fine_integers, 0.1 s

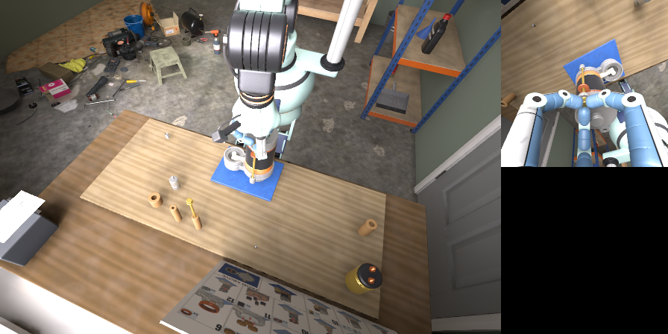R 438 105 1011, -11 1 -99, -83 -55 9, 7, tips 0 -11 131, 10 5 132, -10 6 132. Base. Camera 782 206 1438, -54 -17 -82, -36 93 4
43786,10513,101099,27203,-14683,-1560,672,0,-1100,13141,1005,535,13181,-1024,564,13184,0,0,0

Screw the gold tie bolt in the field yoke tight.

43782,10409,100898,27228,-14604,-1561,1182,0,-1409,13135,1303,734,13182,-1333,764,13177,0,0,-1
